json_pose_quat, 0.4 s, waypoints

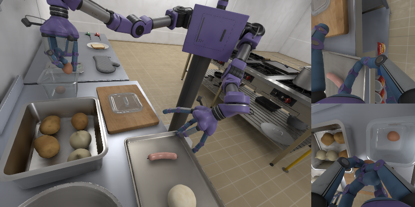R 745 -631 205, 27 10 -96, -93 30 -23, 33, tips 0 -8 175, -14 0 153, -2 45 192, 25 0 113. L 735 -70 20, 3 -60 -80, -96 20 -18, 0, tips 0 4 176, 116 0 177, 0 -15 177, -116 0 177. Camera 1248 -158 510, -81 -8 -58, -23 96 18
{"right": {"position": [0.745, -0.631, 0.205], "rotation": [0.141, -0.592, 0.793, -0.041], "gripper": 0.033, "thumb": [0.000, -0.008, 0.175], "index": [-0.014, 0.000, 0.153], "middle": [-0.002, 0.045, 0.192], "ring": [0.025, 0.000, 0.113]}, "left": {"position": [0.735, -0.070, 0.020], "rotation": [0.182, 0.577, -0.752, 0.262], "gripper": 0.000, "thumb": [0.000, 0.004, 0.176], "index": [0.116, 0.000, 0.177], "middle": [0.000, -0.015, 0.177], "ring": [-0.116, 0.000, 0.177]}}

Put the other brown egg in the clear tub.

{"right": {"position": [0.722, -0.681, 0.206], "rotation": [0.123, -0.616, 0.777, -0.052], "gripper": 0.018, "thumb": [0.000, -0.004, 0.172], "index": [-0.016, 0.000, 0.152], "middle": [-0.001, 0.032, 0.189], "ring": [0.026, 0.000, 0.113]}, "left": {"position": [0.758, -0.086, 0.020], "rotation": [0.174, 0.595, -0.736, 0.271], "thumb": [-0.001, -0.010, 0.165], "middle": [0.001, 0.008, 0.162]}}
